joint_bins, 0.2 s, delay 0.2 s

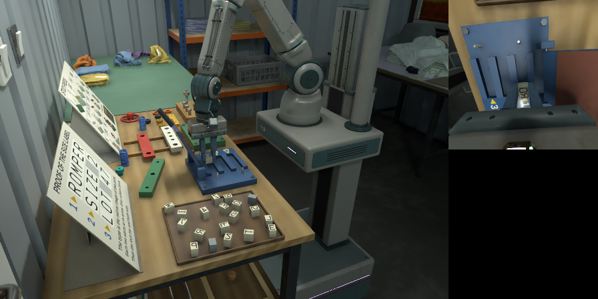R joints 13 28 27 128 -27 29 -51, 440 70 54, 0 0 -100, 100 -6 0, 21. Torso joints 480. Base. Camera 760 981 569, -34 -82 -46, -92 39 -1

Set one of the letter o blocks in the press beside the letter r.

128 129 128 128 128 128 128 0 128 128 128 128
